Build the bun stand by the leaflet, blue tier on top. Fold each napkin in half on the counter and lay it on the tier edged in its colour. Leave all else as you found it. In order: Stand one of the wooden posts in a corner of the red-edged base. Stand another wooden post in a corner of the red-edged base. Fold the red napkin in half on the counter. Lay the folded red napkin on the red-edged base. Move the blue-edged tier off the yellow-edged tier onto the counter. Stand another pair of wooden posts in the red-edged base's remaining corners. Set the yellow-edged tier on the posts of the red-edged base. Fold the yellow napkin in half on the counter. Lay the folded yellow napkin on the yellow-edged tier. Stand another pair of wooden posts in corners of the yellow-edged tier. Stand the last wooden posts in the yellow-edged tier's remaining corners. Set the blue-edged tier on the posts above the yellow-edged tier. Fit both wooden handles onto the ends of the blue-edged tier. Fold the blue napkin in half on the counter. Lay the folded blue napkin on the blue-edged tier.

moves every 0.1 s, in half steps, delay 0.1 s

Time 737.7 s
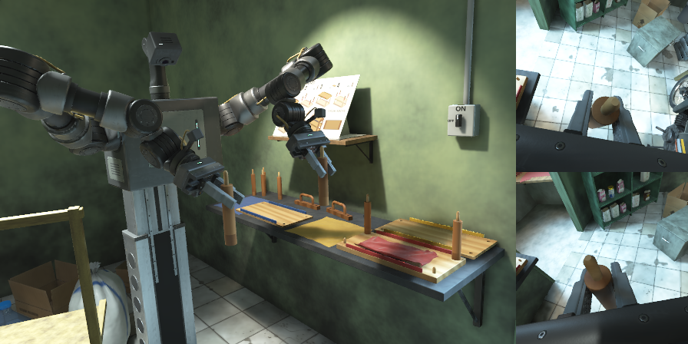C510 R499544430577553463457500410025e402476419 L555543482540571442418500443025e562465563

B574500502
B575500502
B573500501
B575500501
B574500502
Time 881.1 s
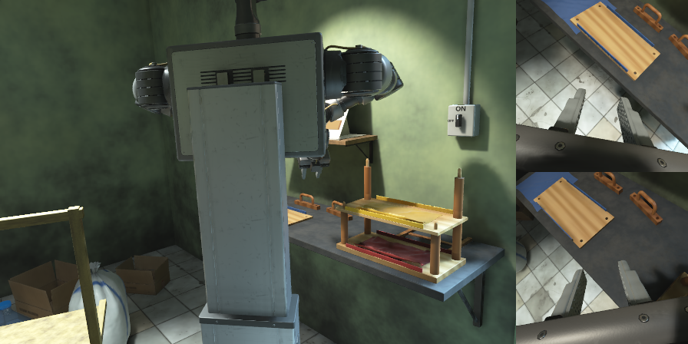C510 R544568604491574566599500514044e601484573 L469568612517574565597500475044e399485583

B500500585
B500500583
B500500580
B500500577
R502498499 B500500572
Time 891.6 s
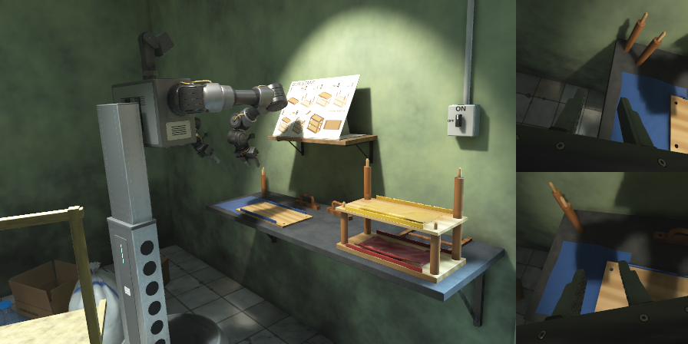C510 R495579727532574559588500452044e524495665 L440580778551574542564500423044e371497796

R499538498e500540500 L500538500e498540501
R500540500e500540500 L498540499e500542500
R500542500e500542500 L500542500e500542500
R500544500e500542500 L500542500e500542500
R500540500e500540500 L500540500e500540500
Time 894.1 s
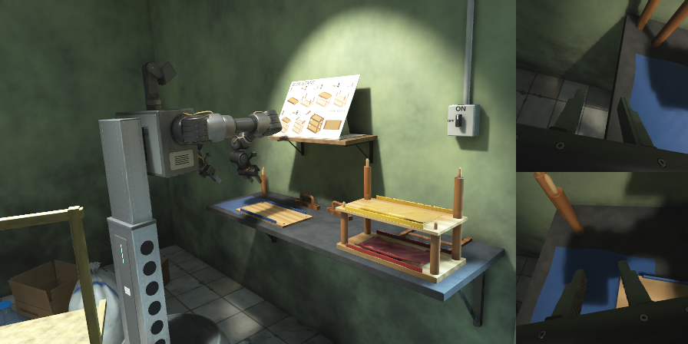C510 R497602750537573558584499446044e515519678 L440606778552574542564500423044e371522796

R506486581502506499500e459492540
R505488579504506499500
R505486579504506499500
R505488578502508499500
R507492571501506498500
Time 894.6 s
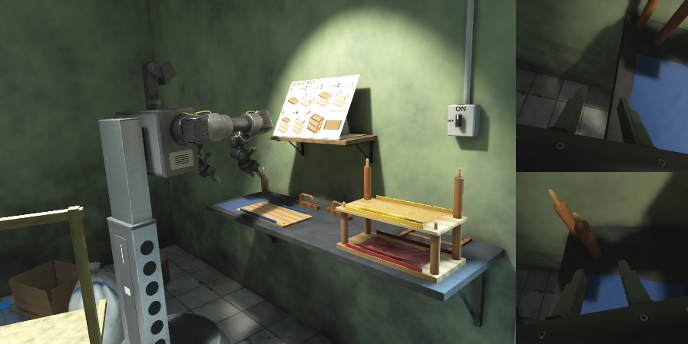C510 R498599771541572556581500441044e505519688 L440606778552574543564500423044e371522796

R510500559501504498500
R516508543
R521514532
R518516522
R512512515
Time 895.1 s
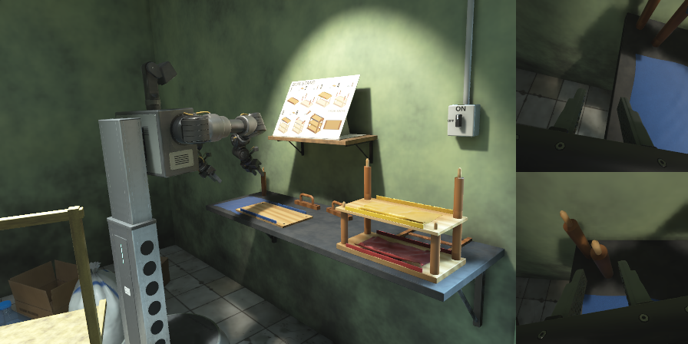C510 R502601782543571556579500439044e498522693 L440606778552574542564500423044e371522796

R506506507
hold
hold
hold
hold
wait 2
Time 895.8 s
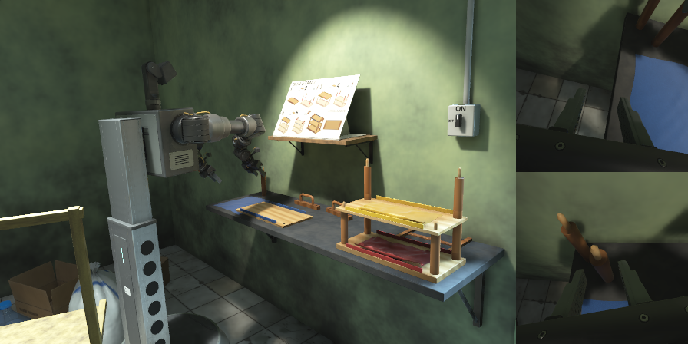C510 R503601783543571556580500439044e498523693 L440606778552574542564500423044e371522796

R501502498
hold
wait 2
R504506505
R508514512
R514524519
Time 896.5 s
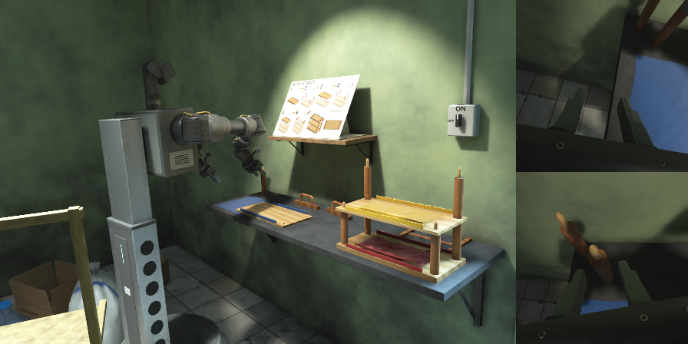C510 R504603783543571556580500439044e497524694 L440606778552574542564500423044e371522796

R517530524
R520534526
R518534526
R515526523
R511518516
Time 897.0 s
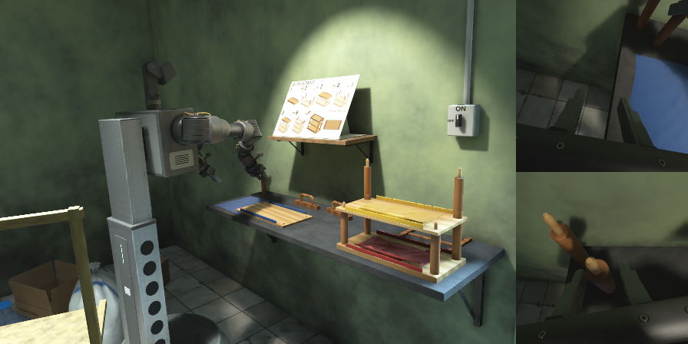C510 R508610789543571556579500439044e491532697 L440606778552574542564500423044e371522796

R504510507502500499500
hold
R500500500
hold
hold
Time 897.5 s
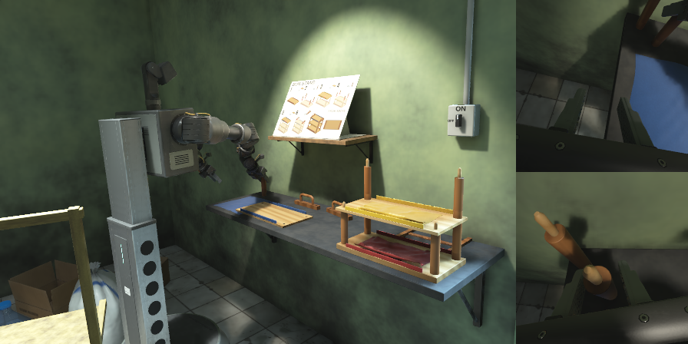C510 R509612791543571556580500439044e490534697 L440606778552574542564500423044e371522796

R500498500500500500460
R500498500500500500460
R500498500500500500460
R500500500500500500467
hold
hold
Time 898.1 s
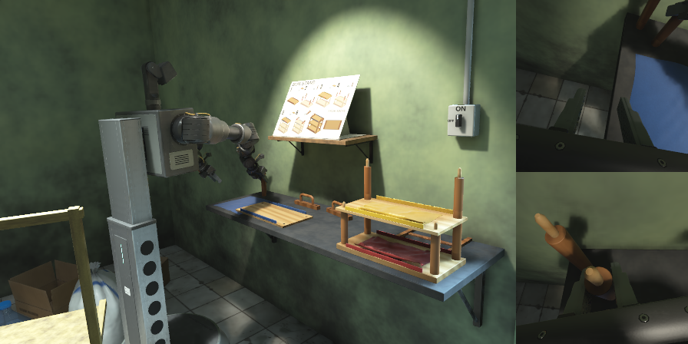C510 R509612791543571556580500439025e490533697 L440606778552574542564500423044e371522796

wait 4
R500498500
R500494500
R500488500
R501484496
R499482482 L505496505
R497480468500498500500 L513490511502502499500
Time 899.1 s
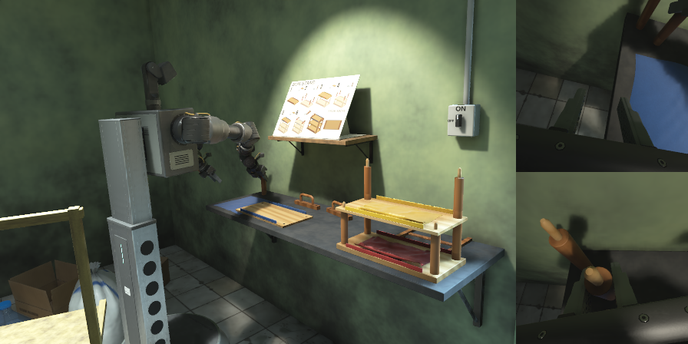C510 R508609789543570556580500439025e492531696 L440605779552574542563500423044e371522796

R494480448500496500500 L524486518501504498500
R493482431500494500500 L529482523501504498500
R493484421500494500500e566460455 L532480526501504498500
R493484421498494501500e559464457 L534480526501506498500
R493484421498494501500e552468457 L534480526501506498500
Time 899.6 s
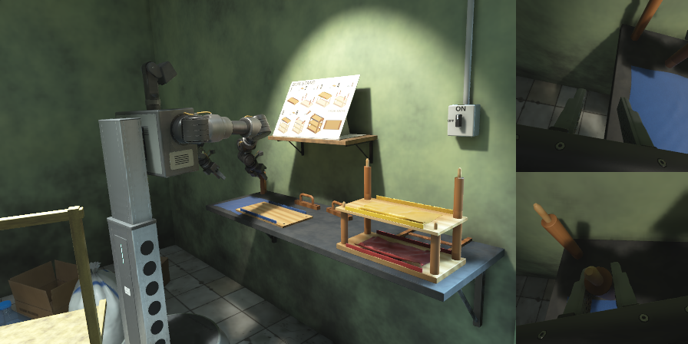C510 R507604771540570559583500444025e507522686 L448601785555573541560500420044e368521796

R491484422498494501500 L534480526
R491484424500494500500 L542482526501504498500
R491488428500494500500 L552488523
R492490432 L566492521
R490494434498496501500 L576494520e554498485
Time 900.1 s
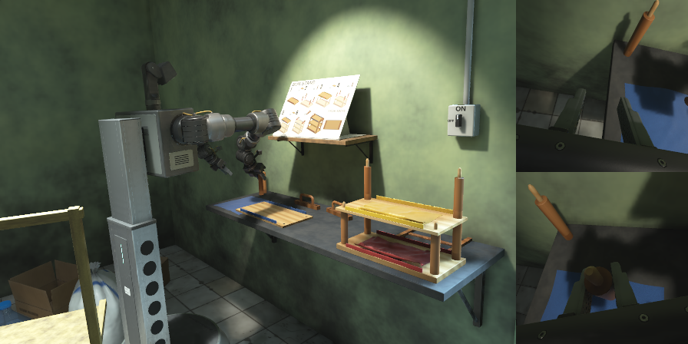C510 R504601755538570560585500447025e517517675 L459598791556572541558500419044e372519796

R490494434 L581496521e559498482
R492494434500496500500 L581496523501500498500e557500482
R491492436 L581496521
R490494434500496500500 L581498521
R489492437 L581496521
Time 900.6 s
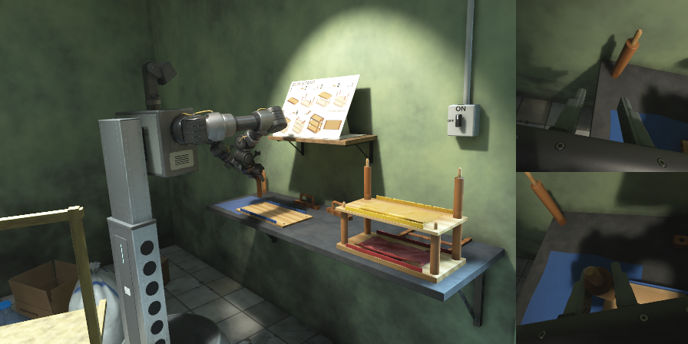C510 R502599738536570562587500450025e524515666 L480597797557571541558500419044e387520790

R491494438498496501500e515486473 L580498519
R492494448 L573502517502500499500
R496496462500498500500 L562508514
R497498480 L551514511
L541520507
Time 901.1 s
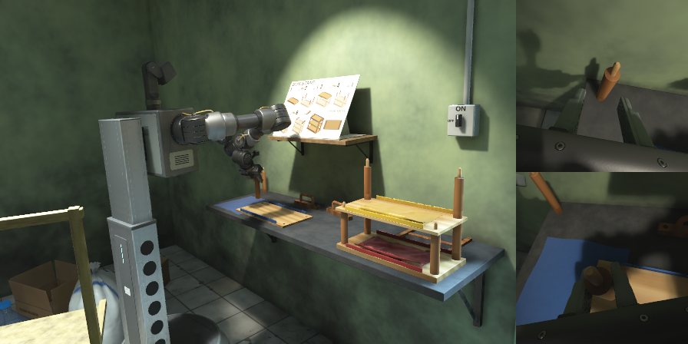C510 R500598726534570562588500452025e527513661 L498598801557571541558500419044e401523782

L531520506
R498500501 L522514504
L511508501
hold
hold
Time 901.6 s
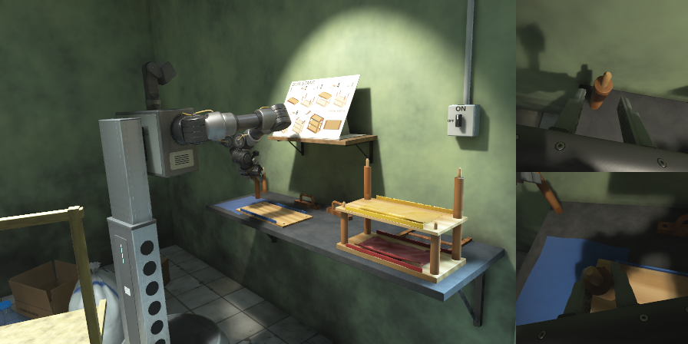C510 R500598727534570562588500452025e526513662 L503602802557571541558500419044e406527778

R500500500
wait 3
L501498498
hold
L502500499
hold
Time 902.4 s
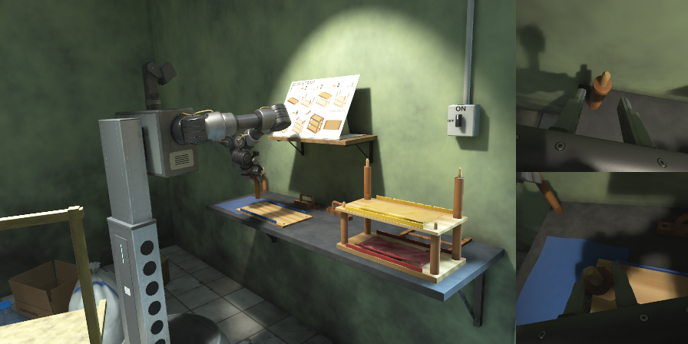C510 R500598727534570562588500452025e526513662 L503602802557571541558500419044e406527778

hold
hold
L505506503
L510514508
L518524514
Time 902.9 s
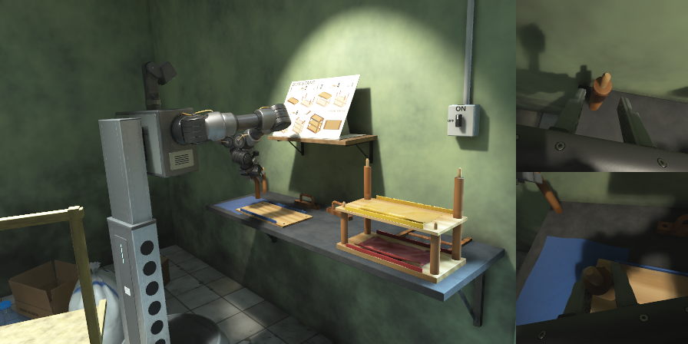C510 R500598727534570562588500452025e526513662 L504603802557571541558500419044e407528777

L524530520
L526534520
L524532520
L521528517
L516520512
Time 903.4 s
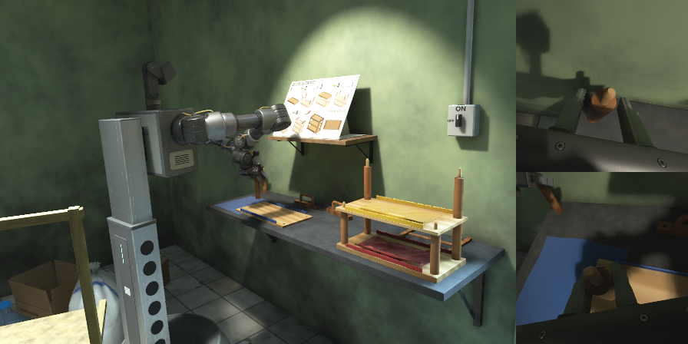C510 R500598727534570562588500452025e526513662 L510611807557571541558500419044e414536769

L508510506
hold
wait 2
L500500500
L500500500499500498460
L500500500499500498460
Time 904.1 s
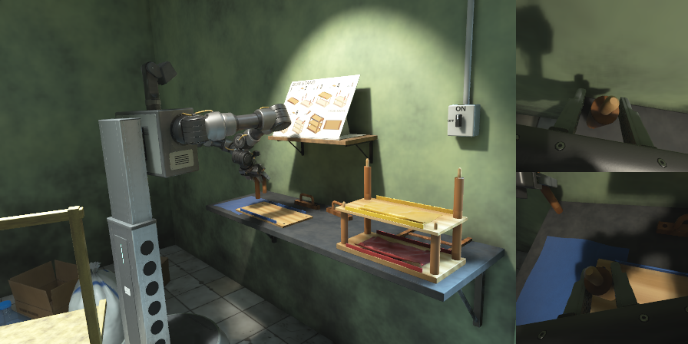C510 R500598727534570562588500452025e526513662 L511612808557571541558500419044e415537767

L500500500500500500460
hold
L499500498500500500470
hold
hold
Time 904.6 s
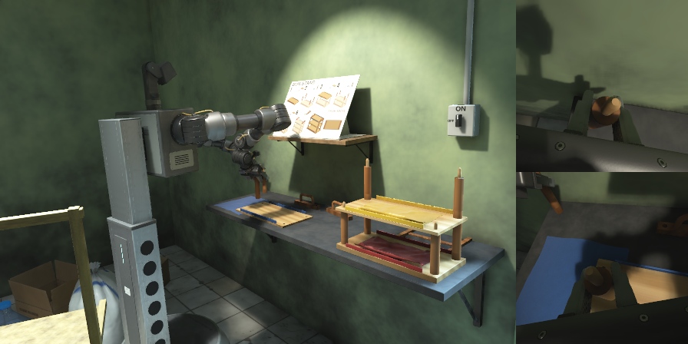C510 R500598727534570562588500452025e526513662 L511612808558571541558500419025e415537767

hold
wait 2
L500496500
L500492500
L500486500
L498482499
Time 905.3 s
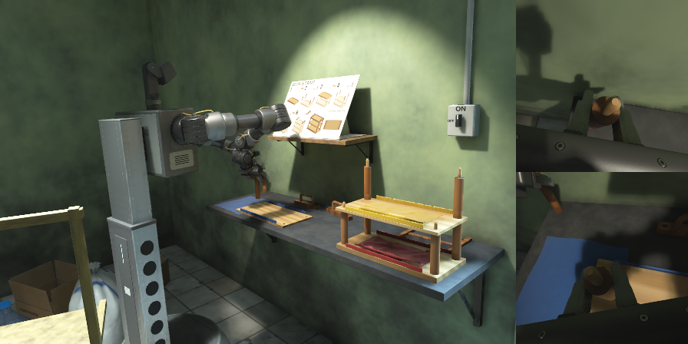C510 R500598727534570562588500452025e526513662 L511611808558571541558500419025e415537768

L488480493
L473478487
L456476475
L442474468
L436472464e443458551
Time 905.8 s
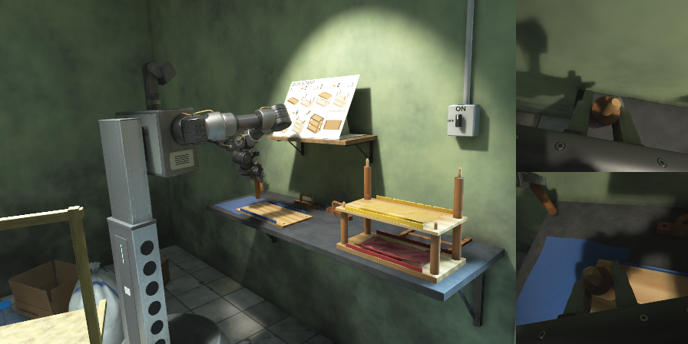C510 R500598727534570562588500452025e526513661 L502605803558570541558500419025e406530778

L434474462
L431478461
L425484462
L419490462500498500500
L415492461
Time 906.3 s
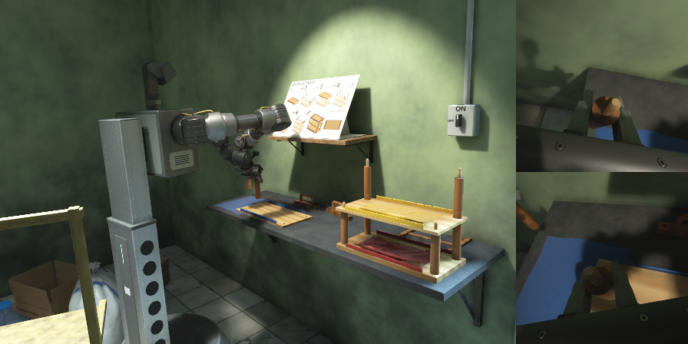C510 R500598727534570562588500452025e526513661 L483600793558570542559500419025e392523788

L412494458
L412494458
L410496458501498502500e460488519
L410496460e464488514
L410496460e468488511
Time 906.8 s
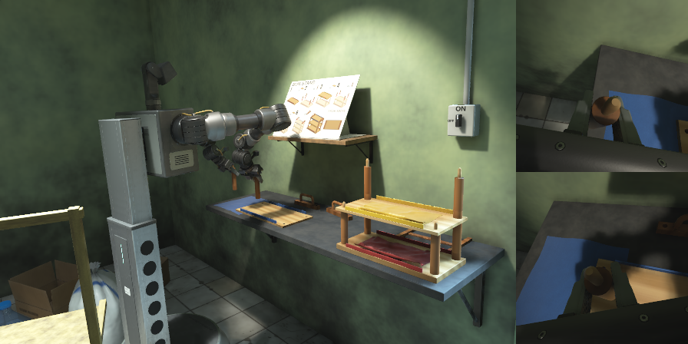C510 R500598727534570562588500452025e526513661 L463599783557570542559500420025e380521793

L415496461498498501500
L429496468
L448498477
L472500487501498502500
hold
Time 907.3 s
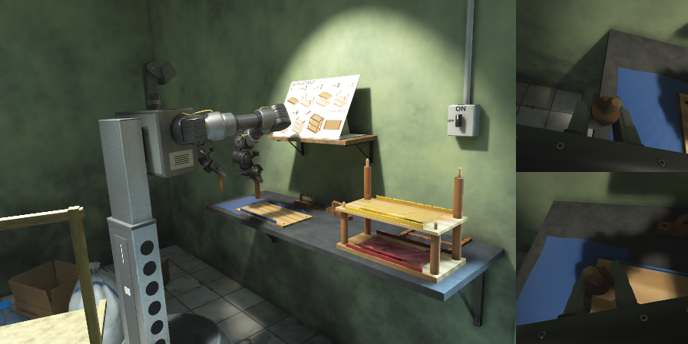C510 R500598727534570562588500452025e526513662 L447598776557570542560499420025e375519795

hold
hold
L498500501
R500496500 L498496501
R500488500e500486500 L499488498e500488500
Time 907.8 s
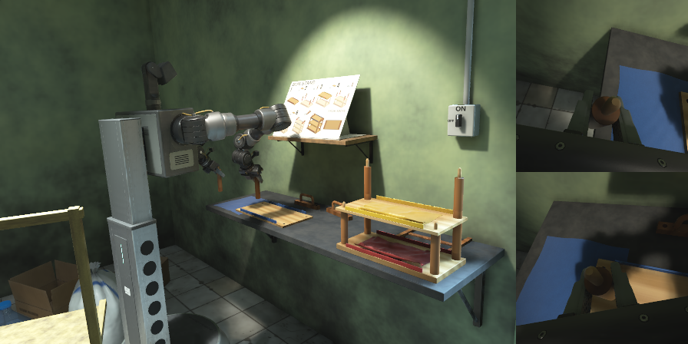C510 R500598727534570562588500452025e526513661 L447598776556571543561500420025e376519794

R500474500e500472500 L500474500e500474500
R499460498e500460500 L500460500e500462500
R498450499e498452501 L498452499e502452499
R498442501e499444502 L499442498e504442499
R500444500e499446502 L499444498e502446499
